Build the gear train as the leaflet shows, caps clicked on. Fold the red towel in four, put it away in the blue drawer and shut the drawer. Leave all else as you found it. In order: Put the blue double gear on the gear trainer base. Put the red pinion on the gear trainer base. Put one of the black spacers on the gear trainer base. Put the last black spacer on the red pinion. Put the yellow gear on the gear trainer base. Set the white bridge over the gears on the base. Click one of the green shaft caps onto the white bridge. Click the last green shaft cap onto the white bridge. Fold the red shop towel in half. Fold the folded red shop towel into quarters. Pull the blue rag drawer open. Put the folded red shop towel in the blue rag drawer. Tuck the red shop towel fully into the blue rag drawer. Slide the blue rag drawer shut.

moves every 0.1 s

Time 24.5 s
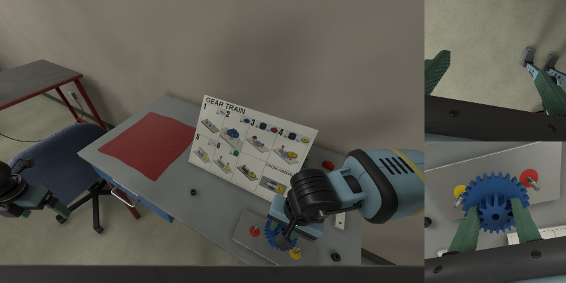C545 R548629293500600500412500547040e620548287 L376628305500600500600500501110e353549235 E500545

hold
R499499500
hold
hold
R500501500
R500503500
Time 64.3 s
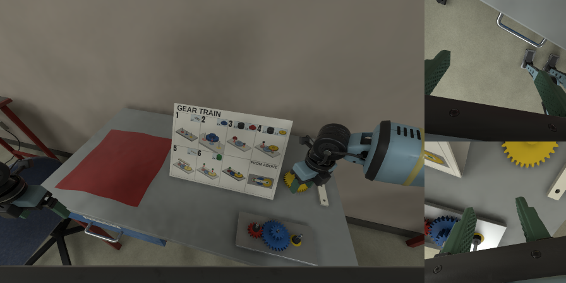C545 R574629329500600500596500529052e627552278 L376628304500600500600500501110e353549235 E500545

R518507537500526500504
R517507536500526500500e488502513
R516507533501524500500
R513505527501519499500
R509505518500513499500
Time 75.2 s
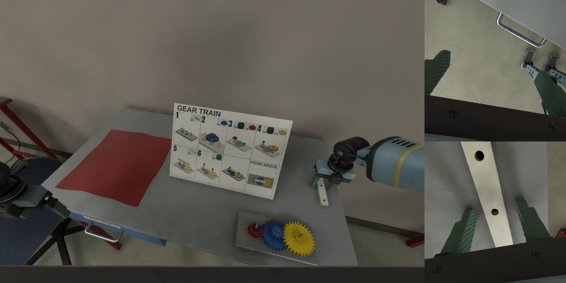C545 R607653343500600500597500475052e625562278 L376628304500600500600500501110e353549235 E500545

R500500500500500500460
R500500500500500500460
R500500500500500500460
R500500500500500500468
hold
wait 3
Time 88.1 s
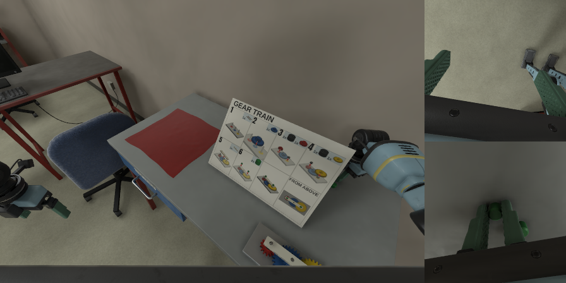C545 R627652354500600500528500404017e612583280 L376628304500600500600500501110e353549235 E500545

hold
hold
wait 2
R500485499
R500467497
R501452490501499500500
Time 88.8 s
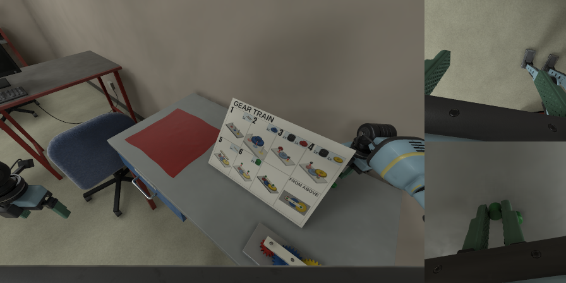C545 R627643353500600500528500404017e616581277 L376628304500600500600500501110e353549235 E500545

R502447479
R503450465
R503457453499499501500e534487456
R503465446499498501500
R502470443
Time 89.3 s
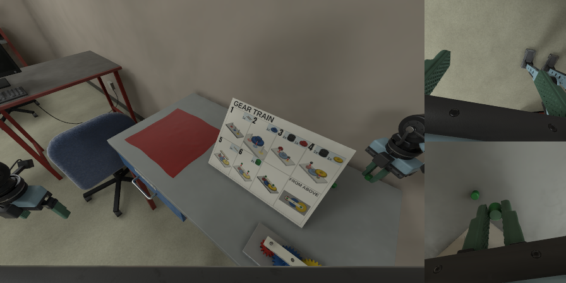C545 R629619330501600501530501405017e634573256 L376628304500600500600500501110e353549235 E500545

R496474444499499501500
R487478446499499501500
R472486451499499501500
R458495457499498501500
R446505467
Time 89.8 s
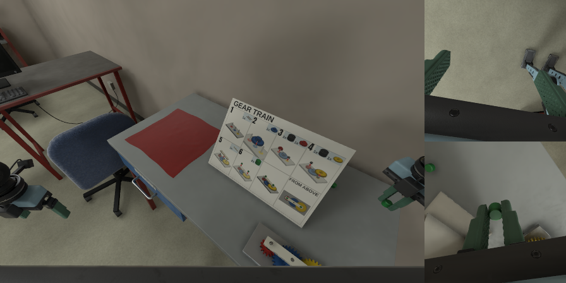C545 R615612304501600500533500406017e645547235 L376628304500600500600500501110e353549235 E500545

R440513477500499501500
R439517484500499501500
R439518487500499501500
R438518489
R438518489500499500500
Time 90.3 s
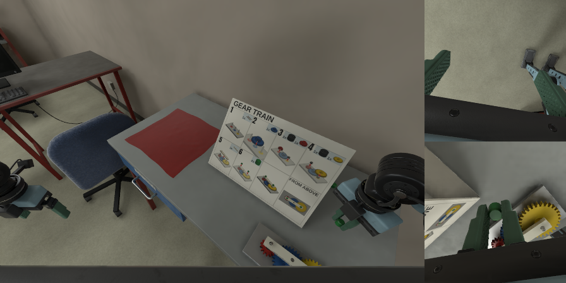C545 R582621296500600500534500406017e639571242 L376628304500600500600500501110e353549235 E500545

R438518489500498500500e468552529
R438518488e468536534
R438518488500498500500e468527538
R441518489e465523537
R450515490e466522528
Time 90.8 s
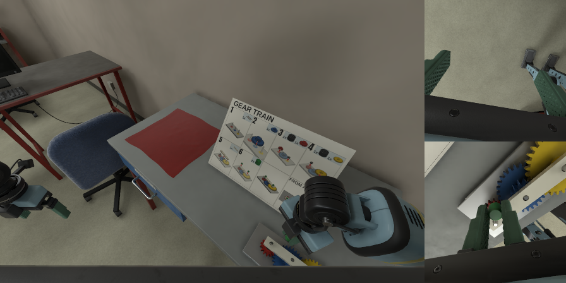C545 R550631289501600501537500407017e621591260 L376628304500600500600500501110e353549235 E500545

R462511492500499501500
R478507495
hold
hold
hold
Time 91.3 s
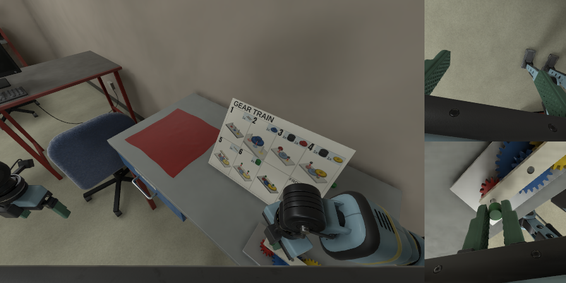C545 R542633288500600501537501407017e613597265 L376628304500600500600500501110e353549235 E500545

R500500500
R500501500
R501505502499500499500
R502509503
R501509502
R500507500
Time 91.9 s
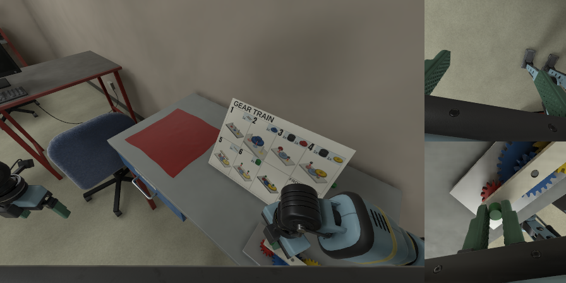C545 R542636289501600500537499407017e613597264 L376628304500600500600500501110e353549235 E500545

R501506500
R500505500
R500505500
R500505500
hold
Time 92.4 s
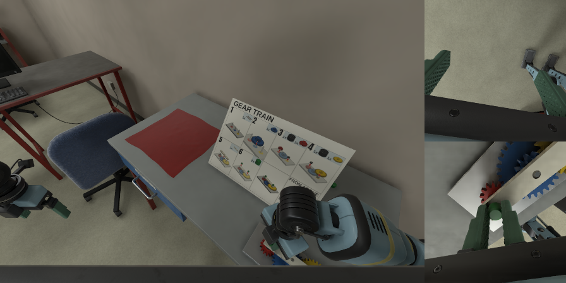C545 R542638289500600500537500407017e613598264 L376628304500600500600500501110e353549235 E500545

hold
R501503501
R501501501
R501500501
R501499501
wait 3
R501498501500500500510
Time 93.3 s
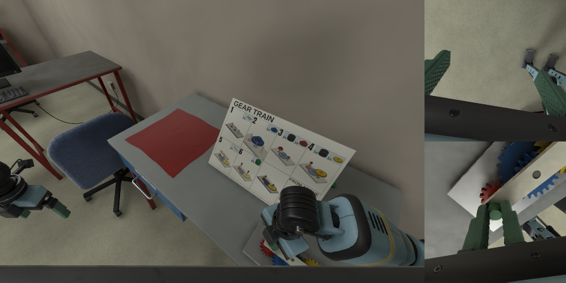C545 R542638289500600500537499407017e613598263 L376628304500600500600500501110e353549235 E500545

R501498501500500500509
R500499500
hold
R501495500
R504483500500501500500e505489508
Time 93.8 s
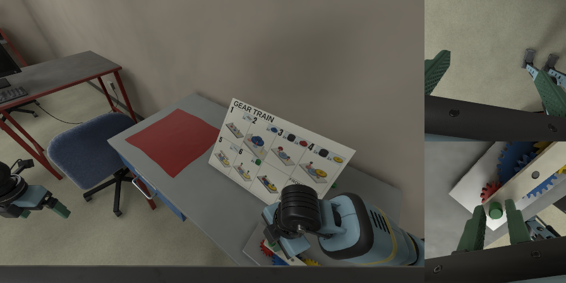C545 R543636289500600500537500407026e613597264 L376628304500600500600500501110e353549235 E500545

R514475500e516477509
R533479501500502500503e532469493
R550487501500503500505e543463474
R559495501e547457462
R561500501500502500503e542452459
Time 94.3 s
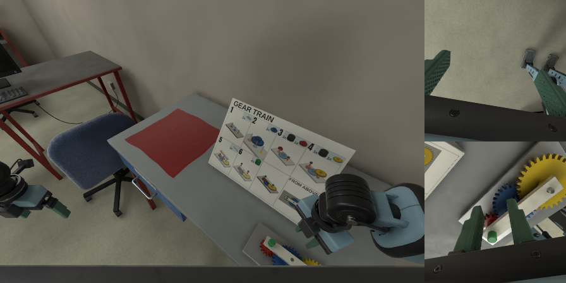C545 R565628289500600500534500406034e630580256 L376628304500600500600500501110e353549235 E500545

R562502501500503500500
R561501503500502500503
R561501506500502500500
R560502510500502500500
R558503517500503500500
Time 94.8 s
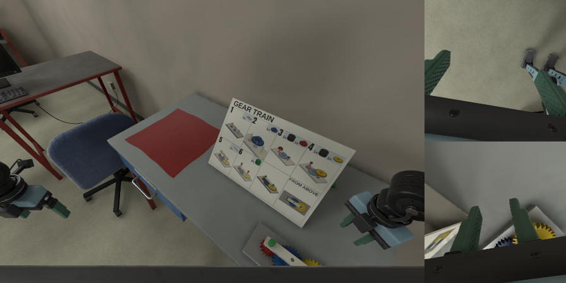C545 R598629293500600500530500405037e644553237 L376628304500600500600500501110e353549235 E500545

R555504524500503500505
R552504531
R548504537500502499503
R543505543500503499500
R535506548500503500503
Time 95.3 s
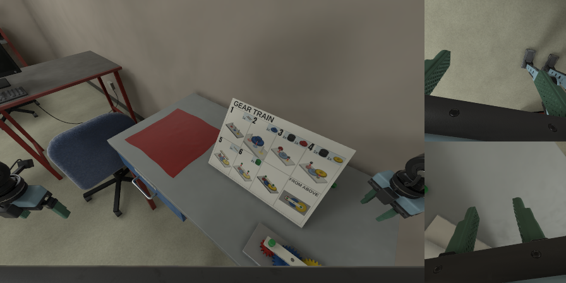C545 R624631312500600500525500403048e644555239 L376628304500600500600500501110e353549235 E500545

R524507553500502500500
R509508556500502499500e478535545
R490508556500502499500
R478506550500502499504
R476505537
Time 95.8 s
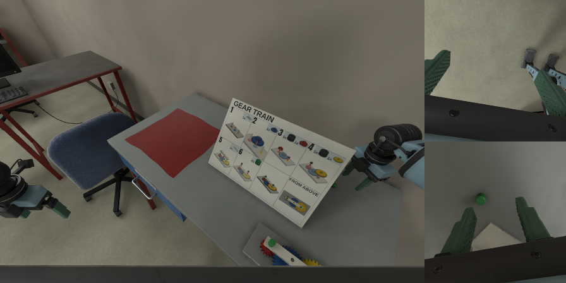C545 R623635340499600499521499402052e631572262 L376628304500600500600500501110e353549235 E500545

R481503524501501498500
R490501511501501499500
hold
hold
hold
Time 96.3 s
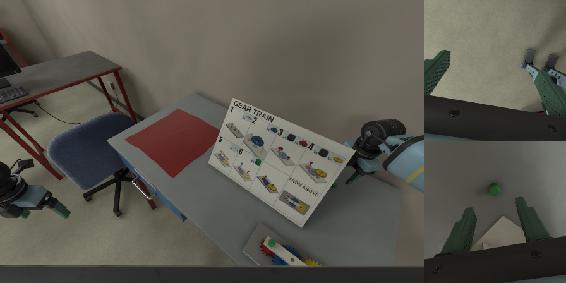C545 R619635344500600500520500402052e627574268 L376628304500600500600500501110e353549235 E500545

R500513501500500500495
R501526501500500500492
R501532500
R501530500
R500525500
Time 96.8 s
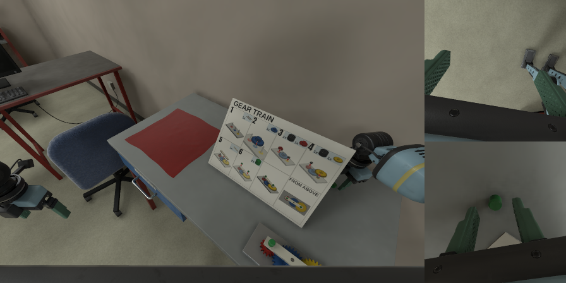C545 R620648344500600499520500402044e624579269 L376628304500600500600500501110e353549235 E500545

R500519500
R500510500
hold
R500500500
R500500500500500500460
R500500500500500500460
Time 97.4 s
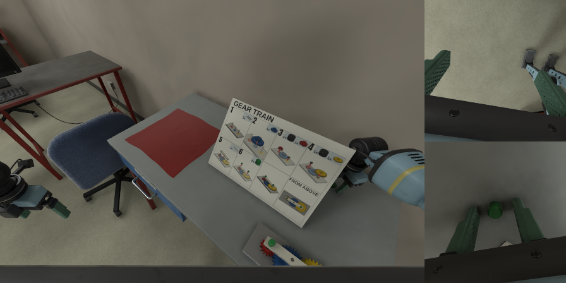C545 R620652344500600500520500402038e622581270 L376628304500600500600500501110e353549235 E500545

R500500500500500500461
hold
hold
hold
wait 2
R500486500501498500500
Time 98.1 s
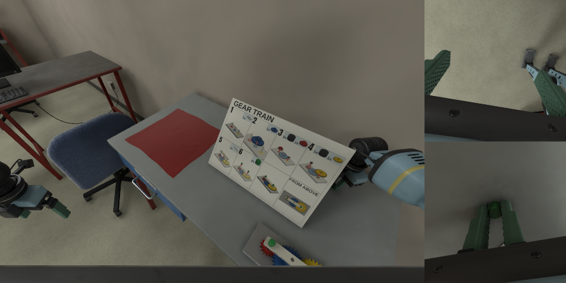C545 R620652344500600500521500402016e622581270 L376628304500600500600500501110e353549235 E500545

R502471499501496500500
R512460492500494500500
R522460482499492500500
R534470473500492500500
R543483466500492500500
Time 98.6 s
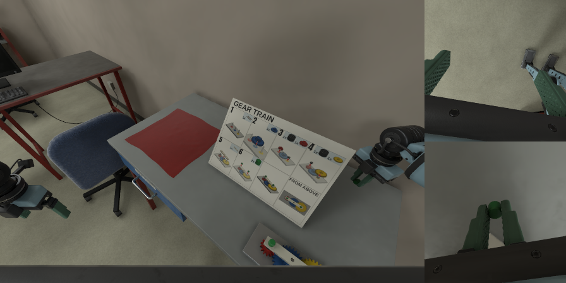C545 R631634335501600501533500406016e633571261 L376628304500600500600500501110e353549235 E500545

R547490463500491501500
R547490462500491501500
R546490463500492500500
R543491466499493500500
R536493472499494500500
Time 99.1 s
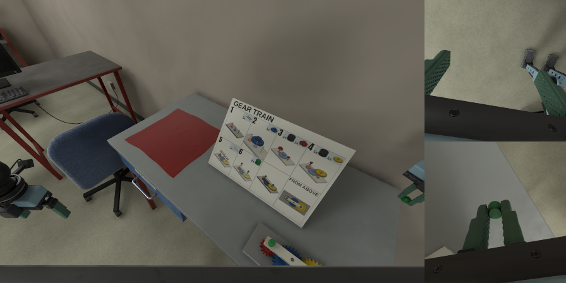C545 R656629316500600500547500412016e642558244 L376628304500600500600500501110e353549235 E500545

R527494479500495500500
R514497489
hold
hold
hold
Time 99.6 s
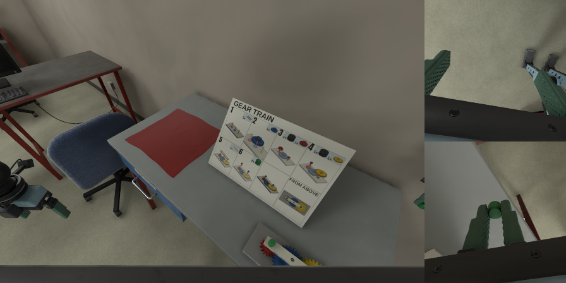C545 R661627312500600500550500413016e644554240 L376628304500600500600500501110e353549235 E500545

R500500500
B500502499
B501504498
B502506496
B502508494
B502510493
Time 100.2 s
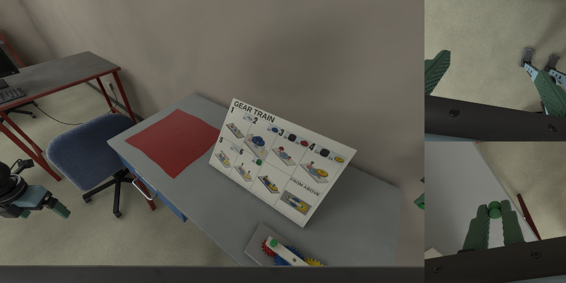C545 R661627312500600500550500413016e644554240 L376628304500600500600500501110e353549235 E500545

B503513492
B503515490
B504517488
B505519487
B505522485
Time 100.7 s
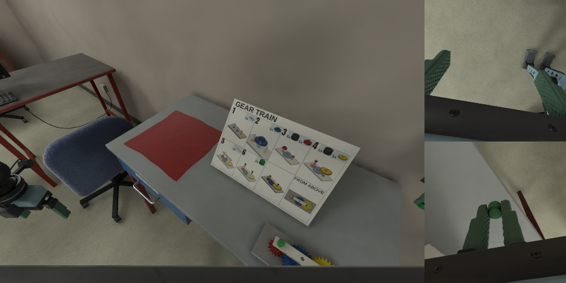C545 R661628312500600500550500413016e644554240 L376628304500600500600500501110e353549235 E500545

B505523484
B506525483
B507527482
B507529481
B507530480
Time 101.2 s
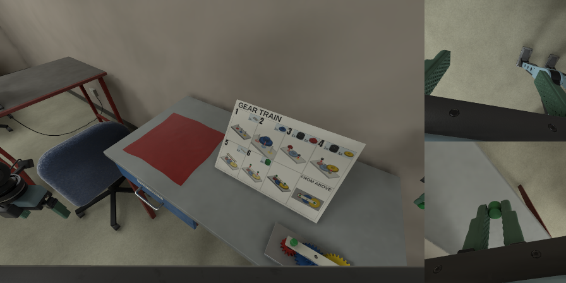C545 R661628312500600500550500413016e644554240 L376628304500600500600500501110e353549235 E500545

B507532478
B508533477
B509535476
B509536476
B509537475
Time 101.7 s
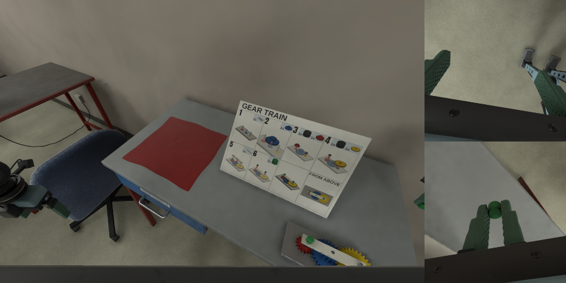C545 R661627312500600500550500413016e644554240 L376628304500600500600500501110e353549235 E500545

B509538475
B509539474
B510539473
B510539473
B510540473
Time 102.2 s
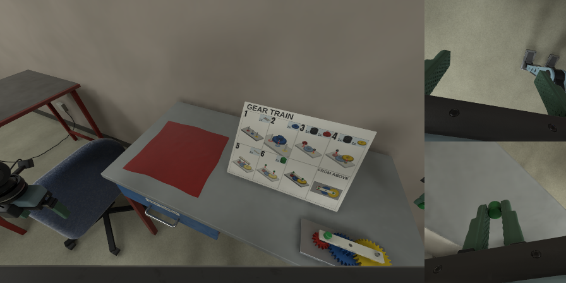C545 R661627312500600500550500413016e644554240 L376628304500600500600500501110e353549235 E500545

B510541473
B510541472
B510540473
B510540473
B510539473
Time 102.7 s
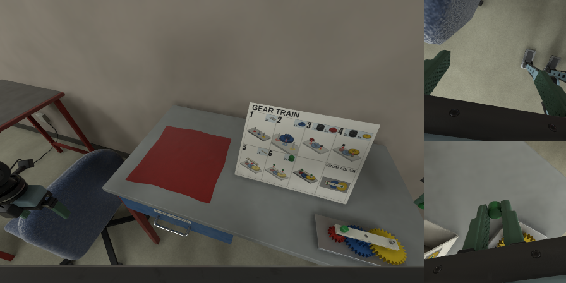C545 R661627312500600500550500413016e644554240 L376628304500600500600500501110e353549235 E500545

B509539473
B509539474
B509538474
B509537475
B509536476
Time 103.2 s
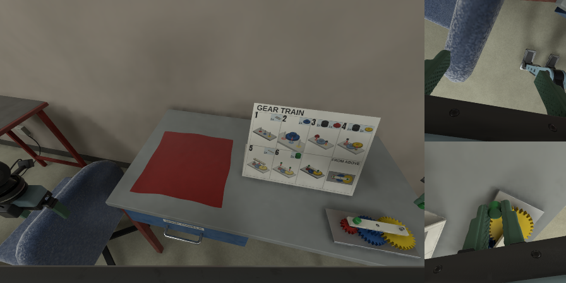C545 R661627312500600500550500413016e644554240 L376628304500600500600500501110e353549235 E500545

B509535477
B508534477
B508532478
B507530479
B507529480
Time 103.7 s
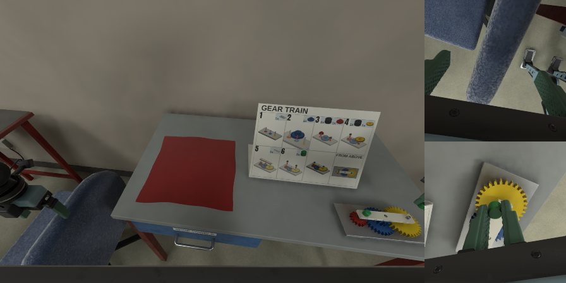C545 R661627312500600500550500413016e644554240 L376628304500600500600500501110e353549235 E500545

B507528481
B506526483
B505524484
B505522485
B505520486
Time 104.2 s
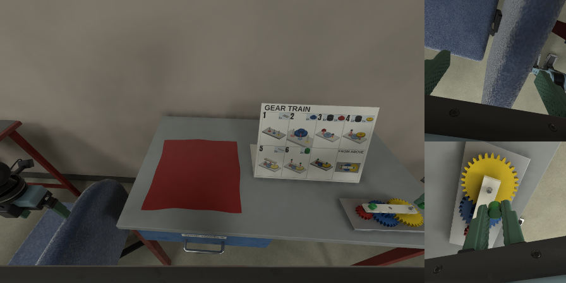C545 R661627312500600500550500413016e644554240 L376628304500600500600500501110e353549235 E500545

B504518488
B504516490
B503513491
B502511492
B502509494
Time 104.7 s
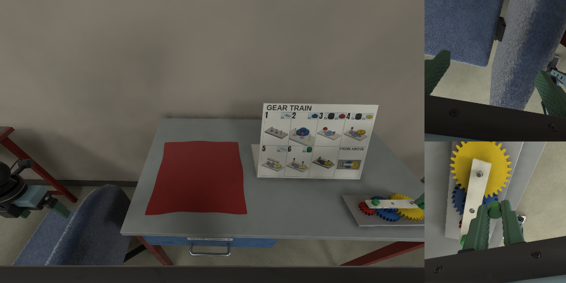C545 R661627312500600500550500413016e644554240 L376628304500600500600500501110e353549235 E500545

B502507496
B501504497
hold
hold
hold
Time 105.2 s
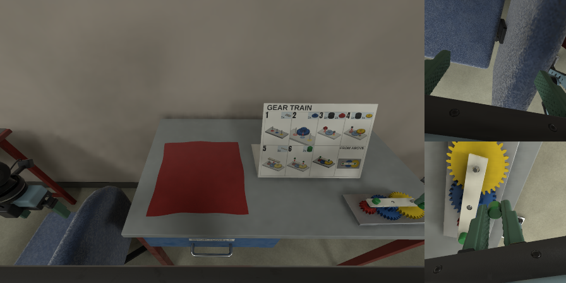C545 R661627312500600500550500413016e644554240 L376628304500600500600500501110e353549235 E500545

hold
hold
R507505511500499500500
R515511521500498500500
R518514525500498500500
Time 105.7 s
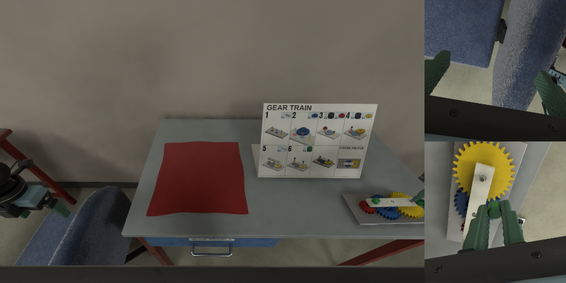C545 R664630317500600500551500414016e642559245 L376628304500600500600500501110e353549235 E500545

R516512522500498499500
R509507513
R503502504
hold
hold
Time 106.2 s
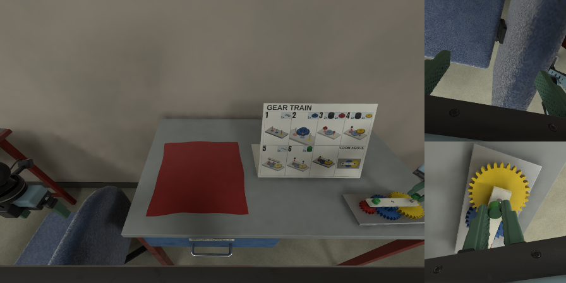C545 R668633323501600500552500415016e638565253 L376628304500600500600500501110e353549235 E500545

hold
hold
R501504498500500501500
R502507495
R501508496
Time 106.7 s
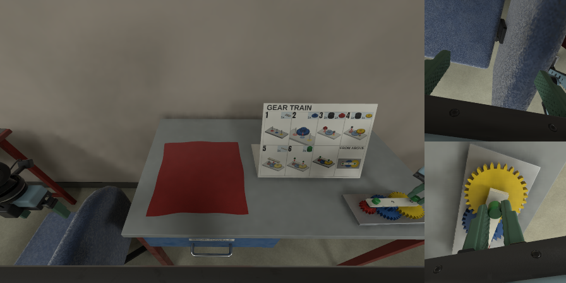C545 R669635321500600500552500415016e638565253 L376628304500600500600500501110e353549235 E500545

R501506499
R500506501
R500505500
R500504500
R500504500
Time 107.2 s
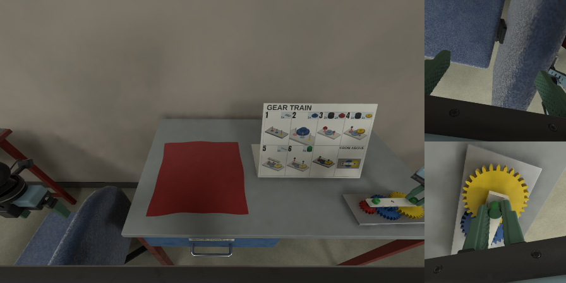C545 R669637321500600500552501415016e638566253 L376628304500600500600500501110e353549235 E500545

R500506500
R500507500
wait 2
R501505500
R501503500
R501502500
